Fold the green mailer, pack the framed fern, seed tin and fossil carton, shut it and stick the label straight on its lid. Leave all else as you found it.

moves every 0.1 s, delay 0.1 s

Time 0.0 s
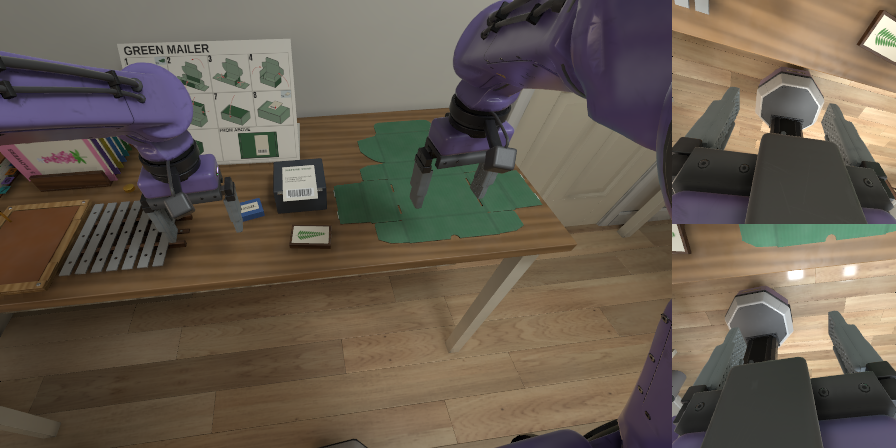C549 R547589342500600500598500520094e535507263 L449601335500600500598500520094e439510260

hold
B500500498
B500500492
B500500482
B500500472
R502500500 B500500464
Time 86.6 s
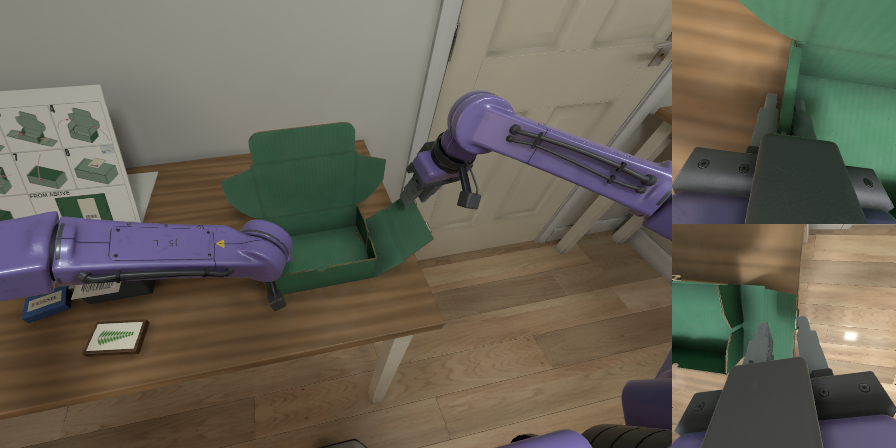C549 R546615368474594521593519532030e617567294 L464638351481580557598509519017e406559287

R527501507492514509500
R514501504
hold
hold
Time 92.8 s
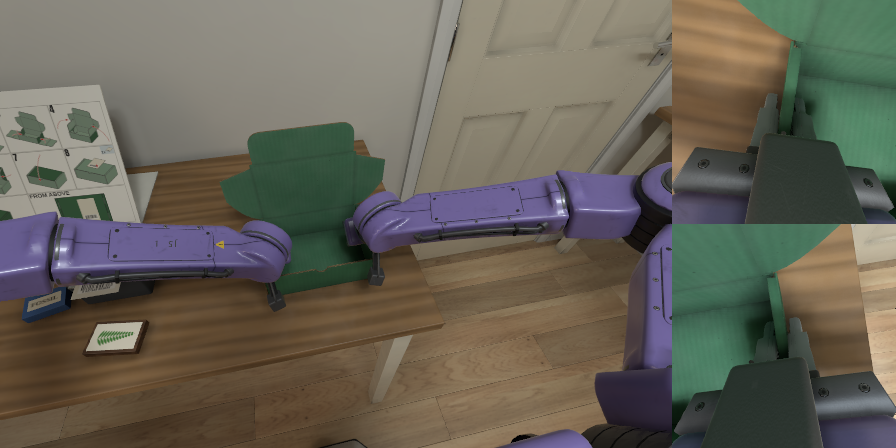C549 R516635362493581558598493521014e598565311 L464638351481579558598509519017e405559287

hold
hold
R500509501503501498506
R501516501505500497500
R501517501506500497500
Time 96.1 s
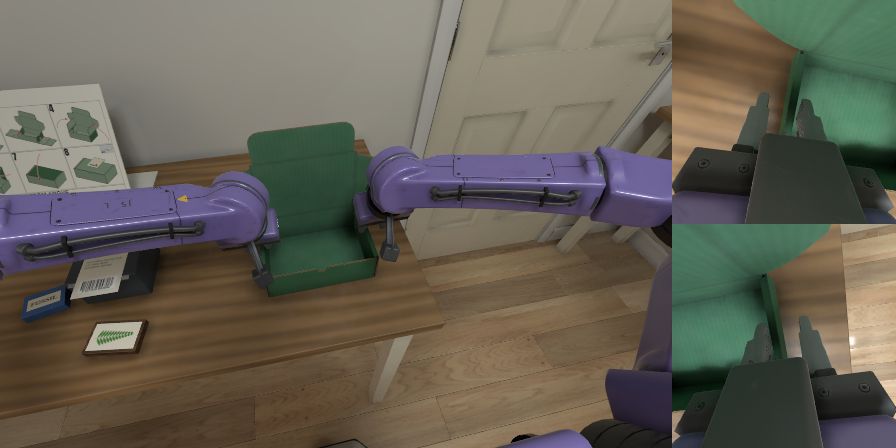C549 R522620357493595532597499524039e602557306 L463621344492593535598501520038e399552280

R541452508483462486496e507490492 L454488471482527504490
R500500500500500500500 L500500500500500500500e500500500
R497507500503507501485 L504503504502495501500
R493513498
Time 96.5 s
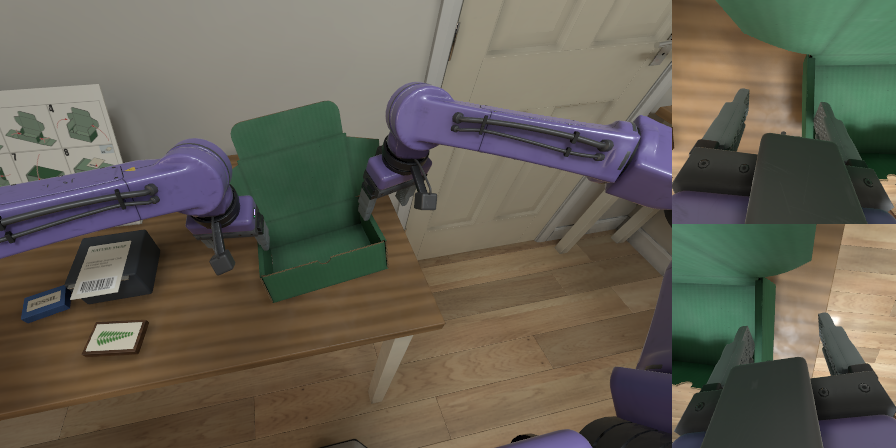C549 R523613356490597520593502537051e603555306 L463618341501596528599496512051e395553278

hold
hold
L494500499500500503500
hold
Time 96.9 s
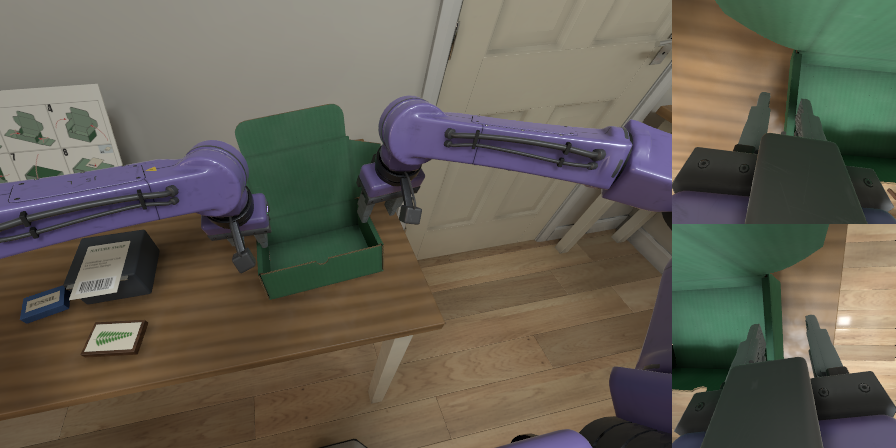C549 R522613355489597521594503534047e602555306 L464618342499596528599497514031e397552278

hold
hold
hold
hold
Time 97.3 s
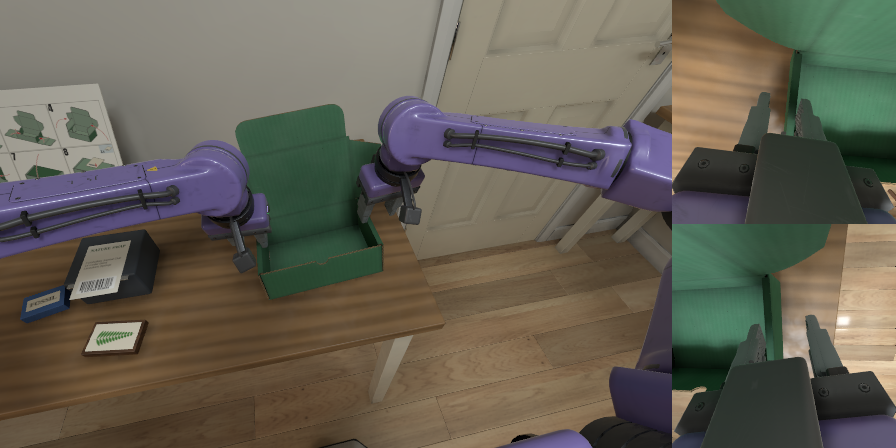C549 R521614355490597521594503535047e602555305 L464618342499596528599497514031e396552278

R500503502502500499488 L491502501502500503495
R496507503504500501500 L486503502503501505500
R492512504506501502500 L478506503505501507500
R488515504508501503500 L473507504507501509500
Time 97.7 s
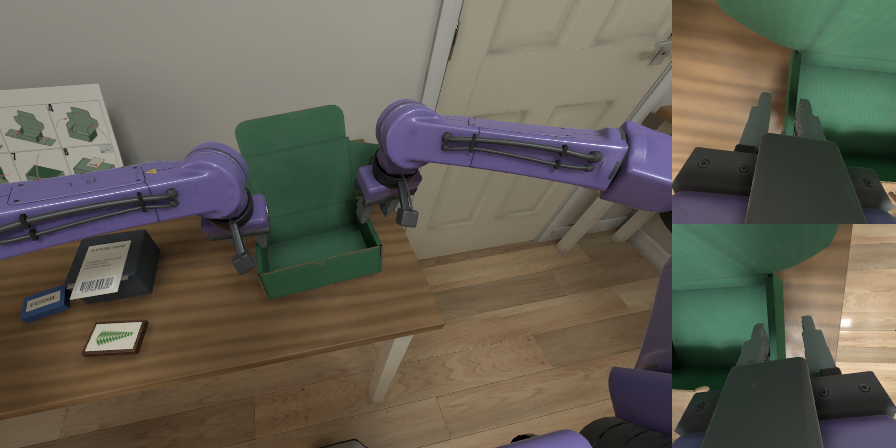C549 R519615355487596523594504534039e601556306 L462618342498595531599498514031e396552278

R486516505509501504500 L471509504508501509506
R486517505509500504506 L471510504508500510500
R490517504507500503500e498511504 L475510503506500508500e491505494
R495515504506500501500 L481511502504500507500e494506497
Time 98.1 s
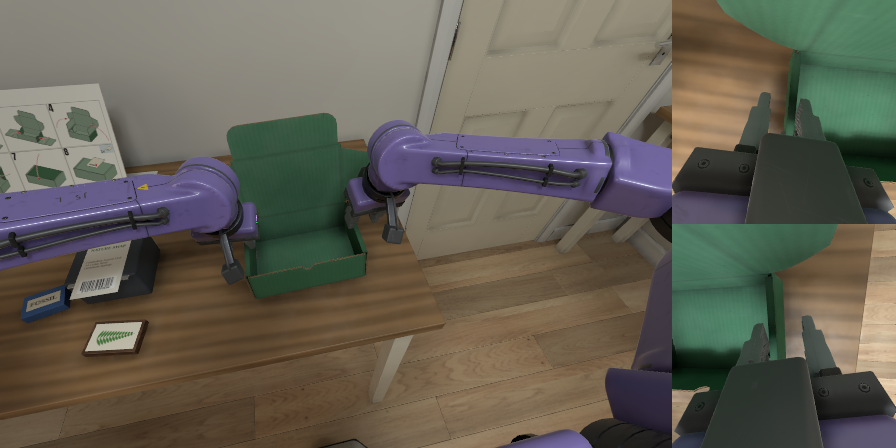C549 R513620356481593531594508534040e601558307 L456621344492592539599503513031e393552275

R500514504 L486511501
R503511504 L489510501
R505508503 L491507500
R506505503501501498525 L493504500500500503520
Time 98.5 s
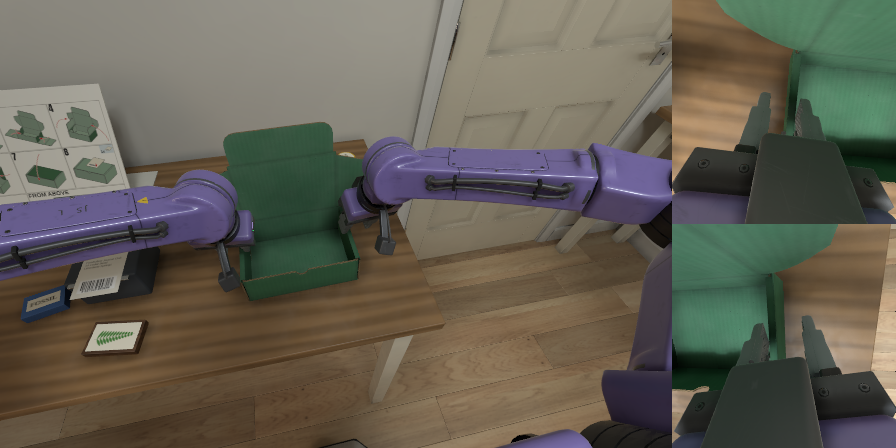C549 R511624356480592533594508534039e600560308 L454624344491591540599504513031e392554275

hold
hold
hold
R501499500 L500499500500500501500
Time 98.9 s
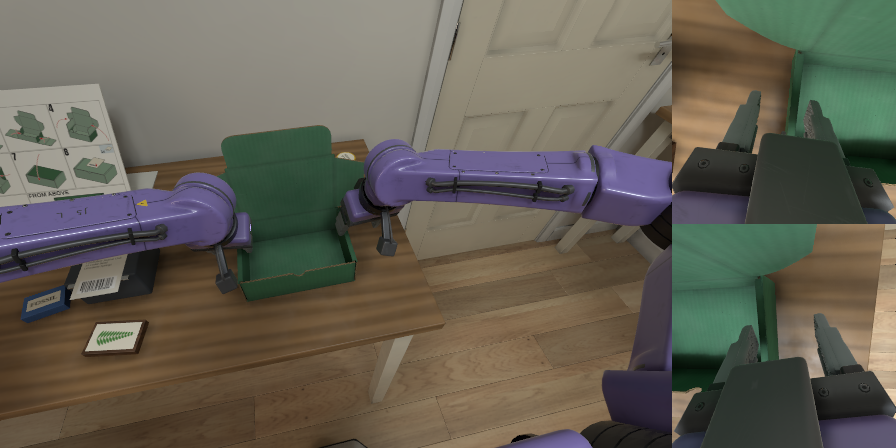C549 R513624357481592534594507534064e600560308 L452624344489591540599507513051e392554275

R501495500 L500495500
R500489500 L500490500
R500485500 L500485500
R500483500 L500483500
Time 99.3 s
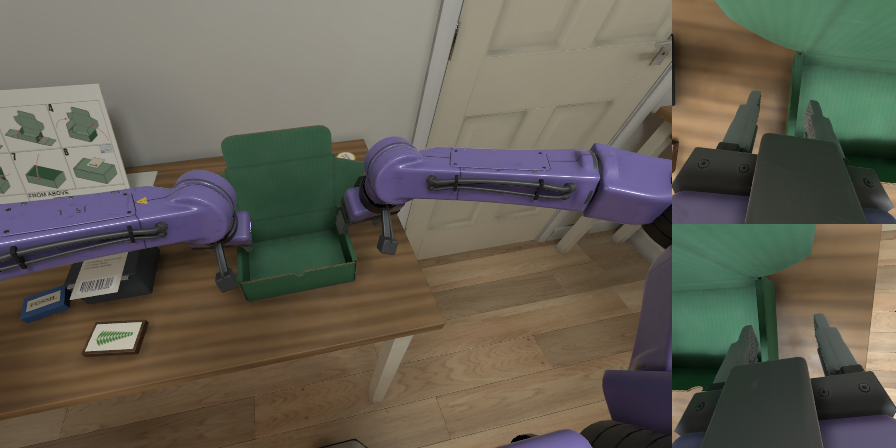C549 R513622357482592534594506534064e600559308 L452622344488591540599507513051e392553275

L500487500
R500492500
hold
hold
